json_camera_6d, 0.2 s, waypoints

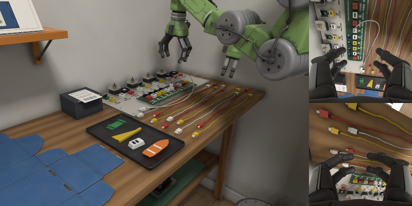R 338 -125 1095, -18 90 39, -36 31 -88, 26, tips 18 -21 130, 18 21 130, -18 21 131, -18 -21 131. L 81 -194 987, -8 88 47, 77 35 -54, 71, tips 18 44 145, 18 -43 145, -18 -43 145, -18 43 145. Base. Camera 416, 1 -91 -41
{"right": {"position": [0.338, -0.125, 1.095], "rotation": [0.916, 0.298, -0.269, -0.359, 0.308, -0.881], "gripper": 0.026, "thumb": [0.018, -0.021, 0.130], "index": [0.018, 0.021, 0.130], "middle": [-0.018, 0.021, 0.131], "ring": [-0.018, -0.021, 0.131]}, "left": {"position": [0.081, -0.194, 0.987], "rotation": [0.639, -0.318, 0.701, 0.766, 0.352, -0.538], "gripper": 0.071, "thumb": [0.018, 0.044, 0.145], "index": [0.018, -0.043, 0.145], "middle": [-0.018, -0.043, 0.145], "ring": [-0.018, 0.043, 0.145]}, "base": [0.000, 0.000, 0.000]}

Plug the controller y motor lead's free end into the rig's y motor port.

{"right": {"position": [0.339, -0.125, 1.093], "rotation": [0.916, 0.300, -0.268, -0.359, 0.310, -0.880], "gripper": 0.026, "thumb": [0.018, -0.021, 0.130], "index": [0.018, 0.022, 0.130], "middle": [-0.018, 0.021, 0.131], "ring": [-0.018, -0.021, 0.131]}, "left": {"position": [0.082, -0.172, 0.946], "rotation": [0.652, -0.295, 0.699, 0.739, 0.453, -0.499], "gripper": 0.050, "thumb": [0.018, 0.033, 0.132], "index": [0.018, -0.031, 0.131], "middle": [-0.018, -0.031, 0.131], "ring": [-0.018, 0.031, 0.131]}, "base": [0.000, 0.000, 0.000]}
